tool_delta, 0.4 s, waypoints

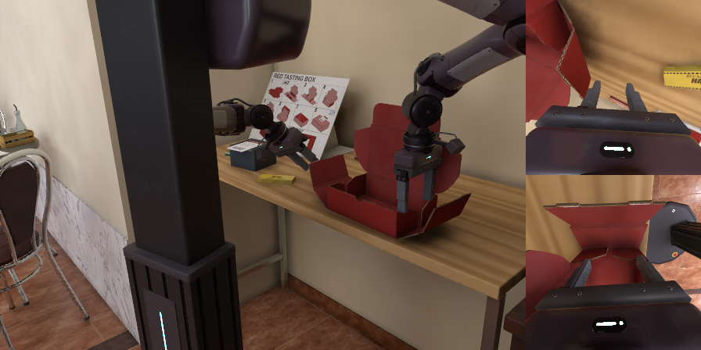R 319 405 922, 0 100 0, -78 0 -62, 84. L 115 406 1217, 68 73 11, -53 38 76, 46. Base. Camera 481, -2 33 94, 100 6 0

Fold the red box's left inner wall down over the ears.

R501501506500500500499 L482480532502500498503 B500500500
